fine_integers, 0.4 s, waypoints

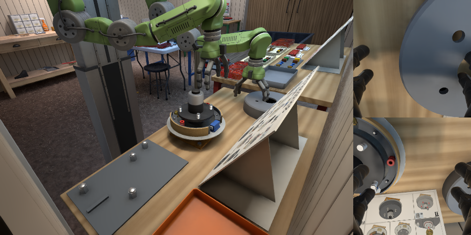R 485 100 178, 6 6 -100, 7 100 6, 110, tips 19 -63 147, 18 63 147, -18 63 146, -18 -62 146. L 568 319 42, 1 0 -100, 100 -3 1, 118, tips 17 72 144, 18 -63 146, -18 -63 147, -18 73 144. Base. Camera 828 -533 450, -55 65 -53, 78 63 -5
48505,10030,17792,1167,30820,892,10970,1856,-6286,14682,1842,6283,14689,-1842,6319,14642,-1842,-6240,14649,56774,31897,4224,22483,21826,98,11833,1726,7174,14415,1842,-6259,14646,-1842,-6334,14650,-1842,7280,14364,0,0,0

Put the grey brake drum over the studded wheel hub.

48375,10908,14852,-10140,28819,1161,11026,1854,-6335,14600,1842,6317,14681,-1842,6346,14659,-1842,-6272,14642,47779,29617,4112,22487,21888,-61,7527,1843,4862,14906,1842,-3740,14880,-1842,-3823,14887,-1842,4053,14964,-52,8,9
